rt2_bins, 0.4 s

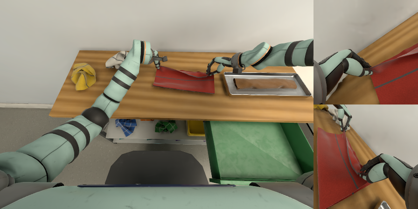R 544 -264 896, -7 27 -96, 87 48 7, 0, tips 15 35 103, 19 46 105, 4 48 105. L 596 -9 896, 3 -28 -96, -100 3 -4, 0, tips 13 -31 106, 18 -42 106, 4 -37 105. Base. Head 0 55. Camera 126 -2 1355, 47 0 -88, 0 -100 0

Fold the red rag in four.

0 136 127 119 128 128 128 255 128 128 128 128 128 128 128 128 128 136 126 120 128 129 128 255 128 128 128 128 128 128 128 128 128 128 128 128 128 128
